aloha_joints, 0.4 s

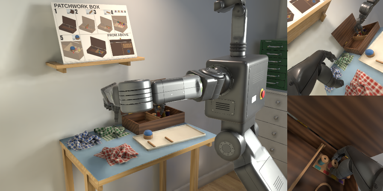R joints 66 42 -83 96 26 -69 80, 568 -213 60, 12 -3 -99, 96 -24 12, 20, tips 15 29 124, 24 65 125, 6 63 126, -10 43 56, -22 42 51. L joints 107 80 -117 113 108 -23 -24, 462 278 201, 25 -23 -94, -69 64 -34, 73, tips 15 -2 125, 24 -90 126, 6 -91 125, -10 -40 66, -21 -39 60. Torso joints 320. Base. Camera -393 1082 604, 62 -74 -26, -77 -64 -2
[1.863, 1.395, -2.035, 1.976, 1.892, -0.410, -0.425, 0.76, 0.015, -0.002, 0.125, 0.024, -0.090, 0.126, 0.006, -0.091, 0.125, -0.010, -0.040, 0.066, -0.021, -0.039, 0.060, 1.144, 0.734, -1.446, 1.671, 0.462, -1.198, 1.390, 0.20, 0.015, 0.029, 0.124, 0.024, 0.065, 0.125, 0.006, 0.063, 0.126, -0.010, 0.043, 0.056, -0.022, 0.042, 0.051, 0.320, 0.000, 0.000, 0.000]

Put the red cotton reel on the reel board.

[1.860, 1.394, -2.037, 1.975, 1.893, -0.407, -0.428, 0.76, 0.016, -0.003, 0.124, 0.024, -0.091, 0.126, 0.006, -0.091, 0.125, -0.010, -0.040, 0.066, -0.021, -0.039, 0.060, 1.151, 0.734, -1.470, 1.665, 0.458, -1.184, 1.408, 0.05, 0.016, 0.038, 0.122, 0.023, 0.059, 0.124, 0.006, 0.058, 0.124, -0.010, 0.043, 0.056, -0.022, 0.042, 0.051, 0.321, 0.000, 0.000, 0.000]
